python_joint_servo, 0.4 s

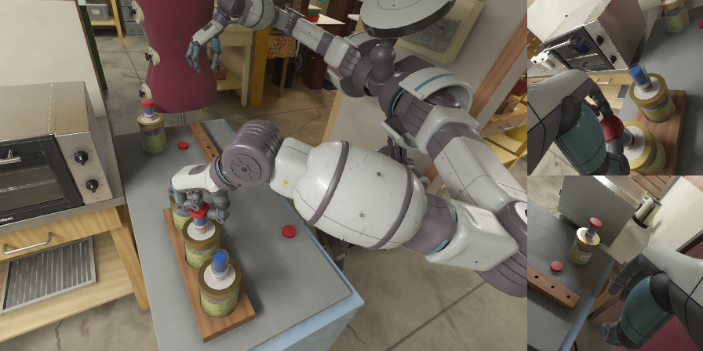R joints 135 79 -88 117 -95 69 -155, 659 -382 257, 0 -1 -100, 96 26 0, 47, tips 22 24 153, 34 91 155, 9 92 155. L joints 122 68 -83 101 94 -62 -3, 759 352 198, 1 0 -100, -82 58 0, 22, tips 24 -29 133, 25 -87 135, 8 -56 79. Torso joints 399. Camera 783 772 673, -27 -71 -64, -96 27 11
right.servo_j([2.356, 1.385, -1.541, 2.050, -1.665, 1.211, -2.705])
right.gripper.move(0.047)
right.move_thumb(0.022, 0.024, 0.153)
right.move_index(0.034, 0.091, 0.155)
right.move_middle(0.009, 0.092, 0.155)
left.servo_j([2.127, 1.191, -1.442, 1.761, 1.635, -1.075, -0.046])
left.gripper.move(0.022)
left.move_thumb(0.024, -0.029, 0.133)
left.move_index(0.025, -0.087, 0.135)
left.move_middle(0.008, -0.056, 0.079)
torso.move(0.399)

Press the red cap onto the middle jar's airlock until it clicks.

left.servo_j([2.126, 1.192, -1.443, 1.762, 1.634, -1.073, -0.046])
left.gripper.move(0.030)
left.move_thumb(0.024, -0.025, 0.133)
left.move_index(0.024, -0.092, 0.135)
